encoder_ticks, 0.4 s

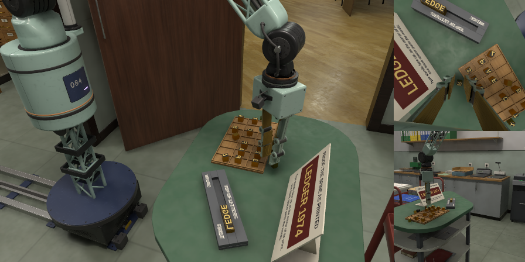R joints 8 64 75 -1 42 -56, 967 -136 66, -1 -1 -100, -75 66 0, 30. Torso joints 249. Camera 1049 -858 647, -33 75 -57, 93 37 -6
2139,2772,2896,2039,2530,1407,30,249

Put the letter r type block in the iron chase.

2133,2780,2892,2052,2520,1451,30,249
